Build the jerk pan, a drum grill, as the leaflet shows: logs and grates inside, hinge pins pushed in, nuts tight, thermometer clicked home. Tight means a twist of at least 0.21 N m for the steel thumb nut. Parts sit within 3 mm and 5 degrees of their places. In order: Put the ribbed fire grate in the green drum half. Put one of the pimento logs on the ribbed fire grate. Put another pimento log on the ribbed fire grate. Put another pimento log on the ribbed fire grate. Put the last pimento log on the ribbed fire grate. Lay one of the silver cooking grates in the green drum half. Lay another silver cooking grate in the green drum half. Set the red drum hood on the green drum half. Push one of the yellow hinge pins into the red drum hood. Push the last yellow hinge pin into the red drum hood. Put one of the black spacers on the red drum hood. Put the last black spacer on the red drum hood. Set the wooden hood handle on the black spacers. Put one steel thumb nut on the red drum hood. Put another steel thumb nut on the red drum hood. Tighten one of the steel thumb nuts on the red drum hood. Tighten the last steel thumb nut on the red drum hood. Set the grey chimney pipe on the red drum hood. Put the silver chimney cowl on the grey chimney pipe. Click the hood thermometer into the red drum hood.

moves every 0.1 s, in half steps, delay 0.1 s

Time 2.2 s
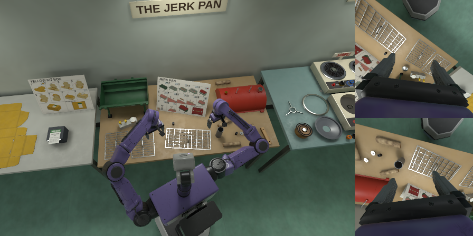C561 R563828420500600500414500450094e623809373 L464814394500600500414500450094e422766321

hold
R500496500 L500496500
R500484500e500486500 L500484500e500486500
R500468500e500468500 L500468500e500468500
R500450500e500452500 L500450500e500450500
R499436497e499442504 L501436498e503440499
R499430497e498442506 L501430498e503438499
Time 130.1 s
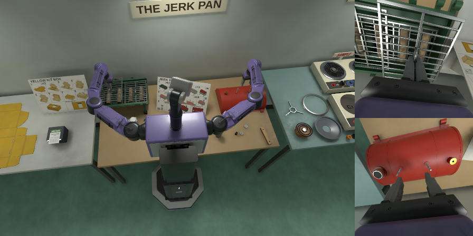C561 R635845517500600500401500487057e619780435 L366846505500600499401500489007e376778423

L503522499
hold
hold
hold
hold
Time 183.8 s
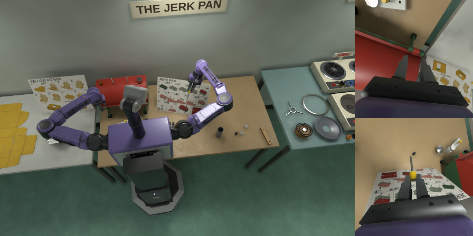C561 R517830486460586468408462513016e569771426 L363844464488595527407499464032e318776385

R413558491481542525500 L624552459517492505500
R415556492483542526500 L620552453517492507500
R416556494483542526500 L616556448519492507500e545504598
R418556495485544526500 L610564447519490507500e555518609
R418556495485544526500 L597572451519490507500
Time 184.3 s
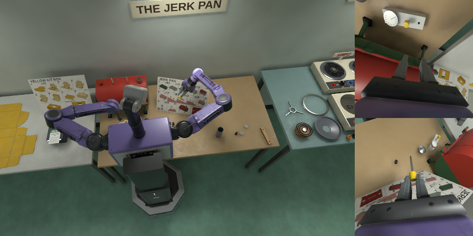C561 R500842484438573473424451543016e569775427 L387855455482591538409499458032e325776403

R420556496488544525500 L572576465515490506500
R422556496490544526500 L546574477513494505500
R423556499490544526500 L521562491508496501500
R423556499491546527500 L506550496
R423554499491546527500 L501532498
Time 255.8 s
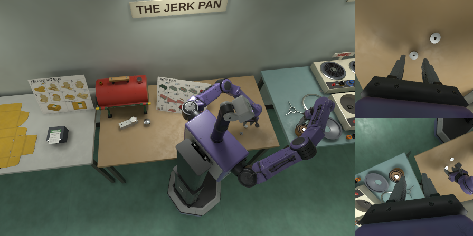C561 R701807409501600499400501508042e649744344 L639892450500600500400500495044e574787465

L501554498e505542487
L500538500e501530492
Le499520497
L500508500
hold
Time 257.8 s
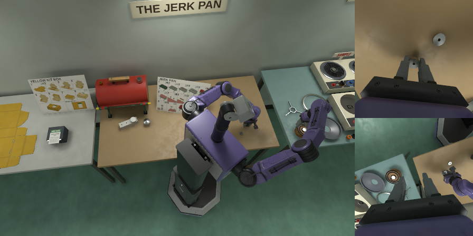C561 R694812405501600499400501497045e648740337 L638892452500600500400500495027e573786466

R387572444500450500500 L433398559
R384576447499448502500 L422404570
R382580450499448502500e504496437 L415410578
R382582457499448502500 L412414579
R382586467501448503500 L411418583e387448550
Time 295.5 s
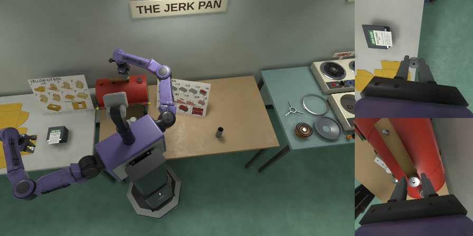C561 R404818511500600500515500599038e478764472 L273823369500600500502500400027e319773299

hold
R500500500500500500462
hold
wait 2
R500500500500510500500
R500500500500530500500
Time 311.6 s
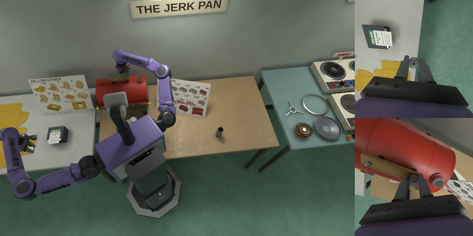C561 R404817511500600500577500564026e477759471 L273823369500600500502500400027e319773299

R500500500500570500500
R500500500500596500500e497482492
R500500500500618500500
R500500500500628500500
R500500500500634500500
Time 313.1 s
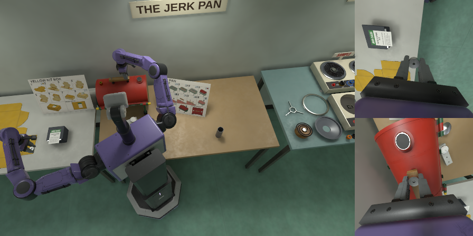C561 R404817511500600500484500401026e469743461 L273823369500600500502500400027e319773299

R500500500500584500500e486486488
R499500502500552500500
hold
hold
hold
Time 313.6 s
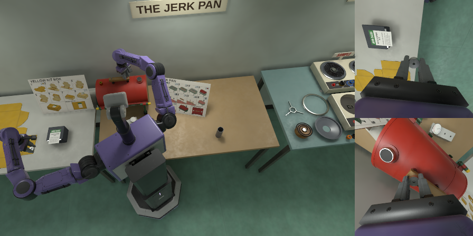C561 R404817511500600500442500419026e467742460 L273823369500600500502500400027e319773299

hold
R499500502500516500500
R499500502500530500500
R499500502500542500500
R499500502500544500500
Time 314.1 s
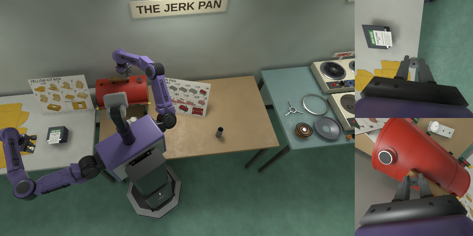C561 R404817511500600500432500426026e466741459 L273823369500600500502500400027e319773299

R499500502500534500500
hold
hold
hold
hold
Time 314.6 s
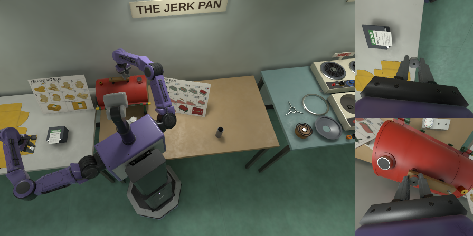C561 R404817511500600500423500437026e465740458 L273823369500600500502500400027e319773299

R499500502500516500500
R499500502500530500500
R499500502500544500500
R499500502500546500500
R499500502500536500500
hold
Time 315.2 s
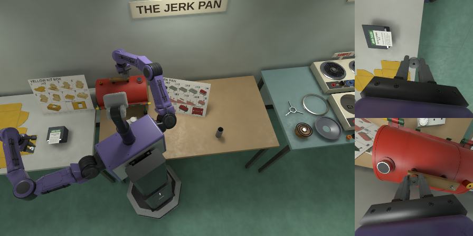C561 R404817511500600500412500453026e463739456 L273823369500600500502500400027e319773299

hold
hold
hold
R500500500500504500512
hold
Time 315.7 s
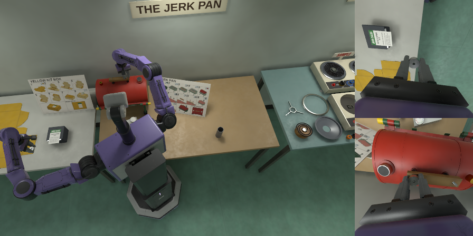C561 R404817511500600500409500458027e463739456 L273823369500600500502500400027e319773299

hold
hold
hold
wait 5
R502486501
R502468501
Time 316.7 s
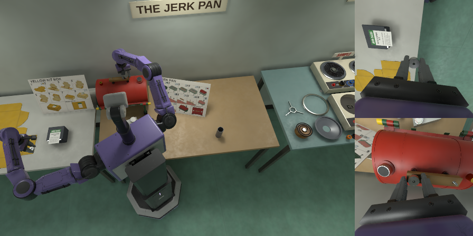C561 R404817511500600500409500459038e463739456 L273823369500600500502500400027e319773299

R500442500
R501426498
R501426498
R501440498
R500464500
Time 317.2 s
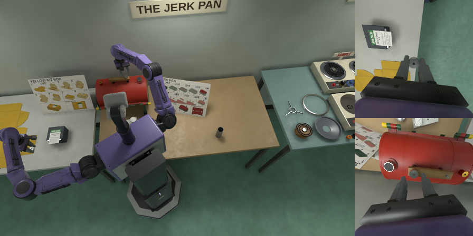C561 R404805510500600500409500459038e464736454 L273823369500600500502500400027e319773299

hold
hold
hold
hold
B500500499
B500500493
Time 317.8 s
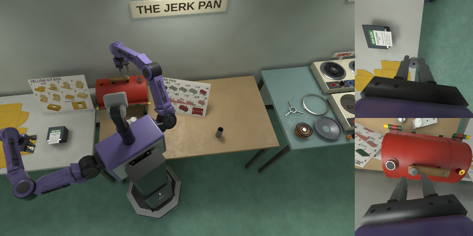C561 R404803511500600500409500459038e464735453 L273823369500600500502500400027e318773299

B500500481
R504500501 L501498503 B501500466
L502498505 B501500451
R507500505 B501500440
B501500430
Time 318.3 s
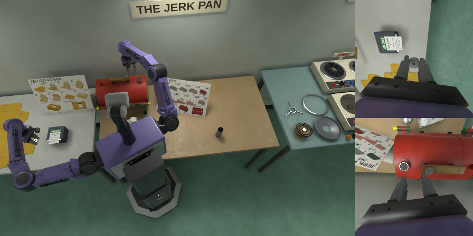C561 R424803515500600500404500471038e476735450 L276823391500600500489500401027e313773316

L504498501 B501500424
R503498499 B501500419
R503500499 L502500501 B501500418
B501500420
B501500424
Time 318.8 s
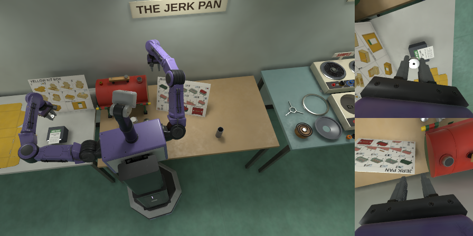C561 R469803514500600500400500498038e501735438 L293823436500600500463500407027e307773354

B501500431
B501500440
B501500452
R496498499 B501500466
L497500497 B501500481
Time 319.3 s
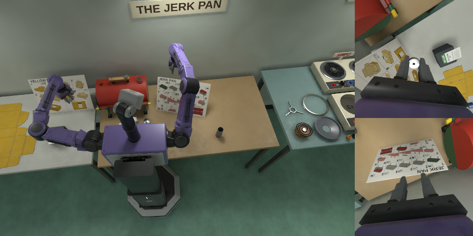C561 R500803507499600500402500518038e517735426 L312823464500600500446500416027e310773380

R496498500
R494498500e504504501 L495500496
hold
R498500499
hold
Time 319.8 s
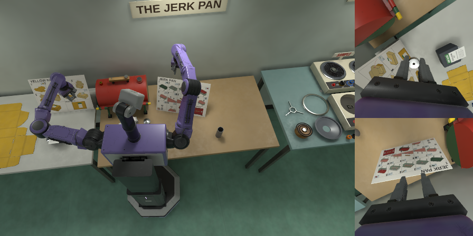C561 R501802506500600500402500519038e518736425 L312823465500600500445500417027e310773382

hold
hold
hold
R517504500500506500500 L510494513500498500500
R542512502500512500528 L526486528500494500500
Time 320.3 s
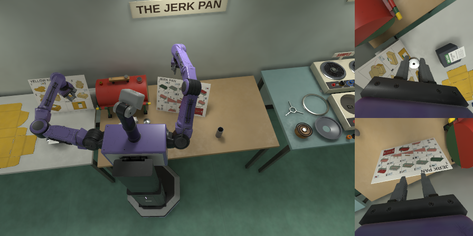C561 R501803506500600500402500519038e518736425 L312823465500600500445500417027e310773382

R578524505500522500500 L548472552500488500500
R608532509500530500500 L570462573500482500500
R630540509500538500500 L585452588502478501500
R641542509500540500500 L594450594502478501500
R643546504500542500500 L601448592502476501500e569434592
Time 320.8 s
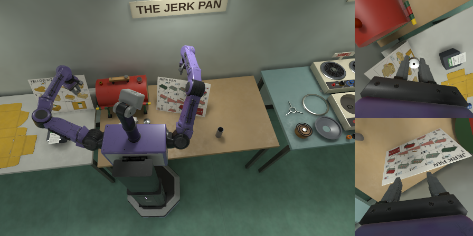C561 R521808508499600500408500539066e525738425 L325816479500600499455499411027e318758395

R643546499500542500500 L604448589501476498500e574446590
R642546495501544498500 L611450583501476498500e578454585
R643548488501544498500 L615450579501476498500e584458581
R640550479501544498500 L620452572502476501500e587464574
R636552467500542500500 L623450565502476501500e589468568
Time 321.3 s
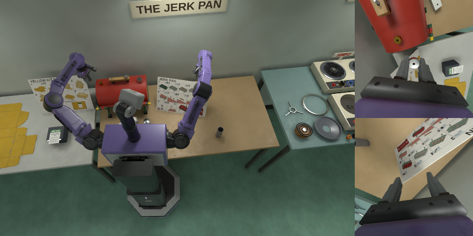C561 R549818506500600500423500564066e535745425 L347806495500600499470499405027e334748413

R630556451500544500500 L625452559502476501500e592474561
R620556436500544500500 L625456553500476500500e593480557
R608558419501544498500 L618478545500474500500
R595558403501544498500e555486443 L605504538501474498500
R577558389500544500500e549476431 L571530527503478499500
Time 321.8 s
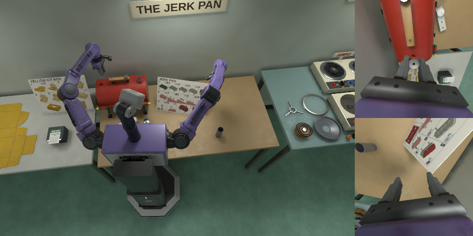C561 R573829493500600500446500584066e546746418 L371799506499600499487499401027e353744424

R560556378500544500500e544472427 L540542514503486499500
R544552369498542499500e532464427 L513542505
R531550364498542499500 L502536501
R520548359498542499500 L498524499
R514548359500544500500
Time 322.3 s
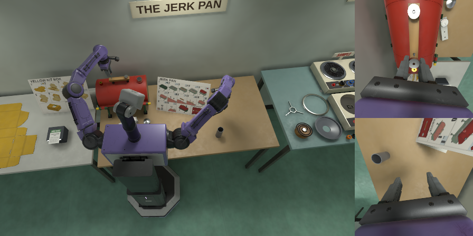C561 R582840468500600500473500596066e553739404 L376807507500600500493500400027e355746426

R507550359500544500500
R501550358500544500500e476460469
R500558362498544499500e472470489 L498500499
R498566372498544499500
R500572403498540499500
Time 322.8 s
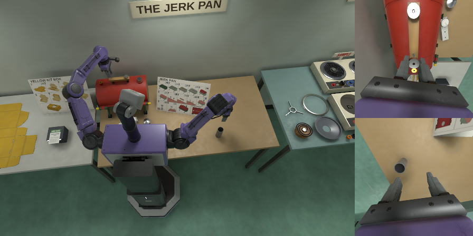C561 R582851440500600501503499600066e549732397 L376807507500600500493500400027e355746426

R501574434497534501500
R501566466497522501500
R500554485
R500534496500504500500
hold
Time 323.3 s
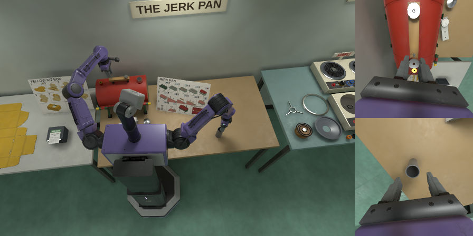C561 R582864431500600499519501598066e552737400 L377807507500600500493500400027e355746426

hold
hold
R500500500
hold
L500504500
L499514497
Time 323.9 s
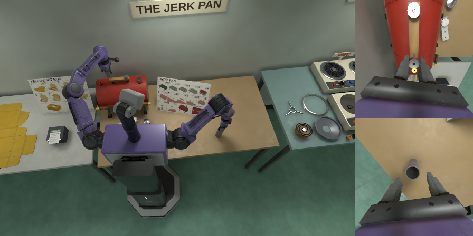C561 R582865432500600500519500598066e553737400 L376807507500600500493500400027e355746426

L499522497
L499528497
L499528497
L501528498
L501524498
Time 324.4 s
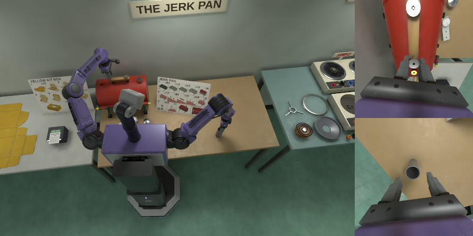C561 R582865432500600500519500598066e553737400 L376812507500600500493500400027e354747427

L500522500
L500520500
L500520500
L498516499
L498510499
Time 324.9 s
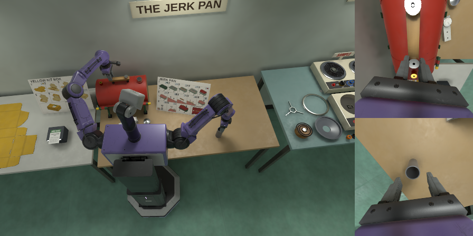C561 R582865432500600500519500598066e553737400 L376817507500600500493500400027e354748427

hold
hold
hold
L498504499500518500500
L498504499500542500500e488514504
L498504499500576500500
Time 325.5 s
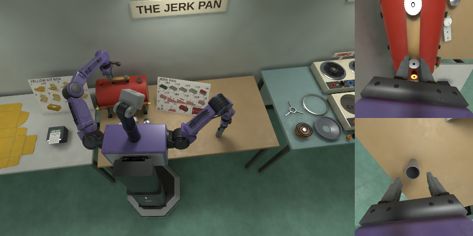C561 R583865431500600500519500598066e553737400 L376817507500600500490500401027e353749427

L498504499500602500500
L498504499500624500500e476530506
L498504499500636500500
L498504499500642500500
L498504499500644500500e479532504
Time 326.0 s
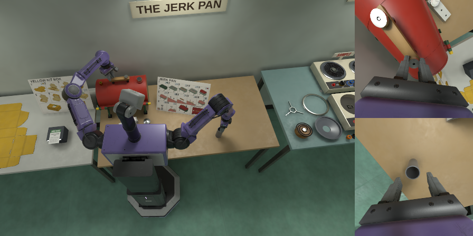C561 R582865431500600500519500598066e553737400 L376817507500600500425500433027e349754428

L498504499500644500500
L498504499500644500500e481536505
L498504499500644500500
L498502499500644500500e483536504
L498502499500644500500
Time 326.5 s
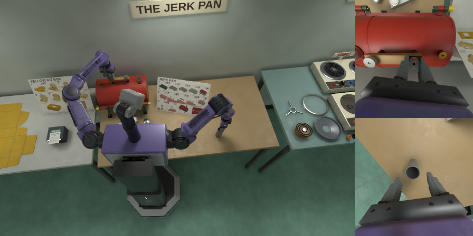C561 R582865431500600500519500598066e553738400 L376817507500600500403500525027e346760429

L498502499500644500500
L498502499500644500500e490530504
L498502499500644500500
L498502499500644500500e490536504
L498502499500644500500
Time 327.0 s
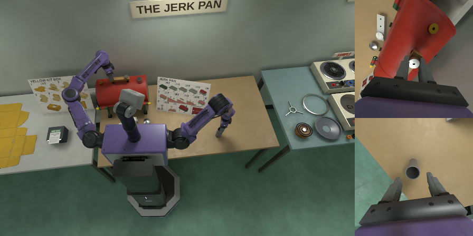C561 R582865432500600500519500598066e553737400 L376817507500600500467500594027e344766430

L498502499500644500500
L498502499500644500500e496530505
L498502499500644500500
L498502499500644500500
L498502499500644500500e497530503
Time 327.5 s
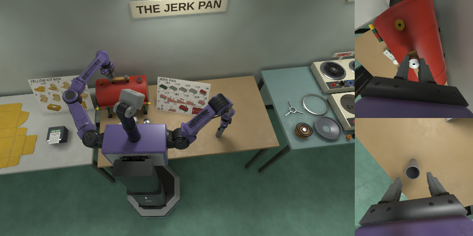C561 R582865431500600500519500598066e553737400 L376817507500600500561500579027e343771431

L498502499500644500500
L498502499500644500500e500536506
L498502499500642500500
L498502499500638500500
L498502499500632500500e501530503
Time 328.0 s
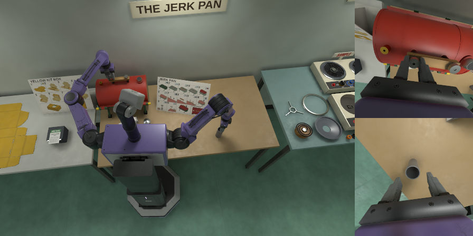C561 R582865432500600500519500598066e553737400 L376817507500600500600500494027e343777432

L498502499500612500500
L498502499500588500500
L498502499500554500500
L498502499500528500500
hold
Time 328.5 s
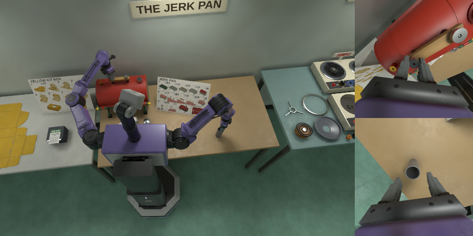C561 R582865431500600500519500598066e553738400 L376817507500600500575500434027e343780432

hold
hold
L498502499500500500511
hold
L500500500500496500500
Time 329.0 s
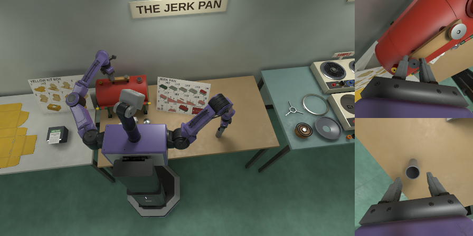C561 R582865431500600500519500598066e553738400 L376817507500600500573500432038e343781432

L501498498500480500500
L503498499500458500500
L501500498500426500500e498488499
L500500500500398500500
L500500500500376500500
